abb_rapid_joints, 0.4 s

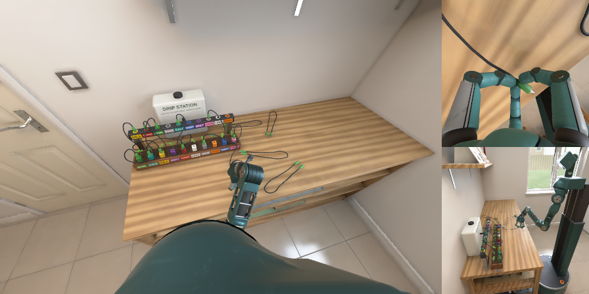R joints 37 8 126 27 -98 148, 398 -174 45, 5 -2 -100, -99 -13 -5, 7, tips 0 -8 133, 13 8 137, -10 6 138. Torso joints 638. Base. Camera 105 -20 708, 62 -15 -77, -24 -97 0
MoveAbsJ [36.8,7.5,125.7,27.3,-97.8,147.7], vmax, fine, tool0;
g_MoveTo 7.0;
Set_thumb [0.0,-8.3,133.1];
Set_index [13.4,7.8,137.0];
Set_middle [-10.1,5.8,137.5];
Set_torso [638.4];
Set_base [0.0,0.0,0.0];

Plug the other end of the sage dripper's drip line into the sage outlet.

MoveAbsJ [25.7,-2.2,138.4,30.6,-76.5,144.8], vmax, fine, tool0;
g_MoveTo 0.0;
Set_thumb [0.0,-2.5,128.5];
Set_index [-7.6,-4.2,121.0];
Set_middle [9.9,-5.2,121.0];
Set_base [-0.1,0.0,0.0];
